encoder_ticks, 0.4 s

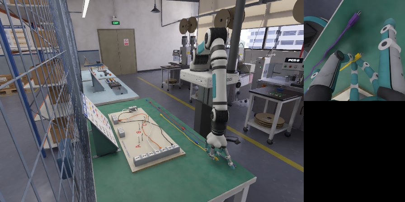R joints -63 63 94 0 22 73, 303 468 835, 0 0 -100, 99 -17 0, 7, tips 0 -11 144, 101 -33 139, 7 10 145, -7 10 145, -105 -34 136. Torso joints 856. Base. Camera 883 986 1443, -36 -86 -36, -92 40 -4
1336,2768,3120,2046,2300,2874,7,0,-11,144,101,-33,139,7,10,145,-7,10,145,-105,-34,136,856,0,0,2048

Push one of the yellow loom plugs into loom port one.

1337,2742,3135,2046,2313,2873,0,0,4,134,101,-33,139,-1,-3,136,1,-2,136,-94,-31,143,856,0,0,2048
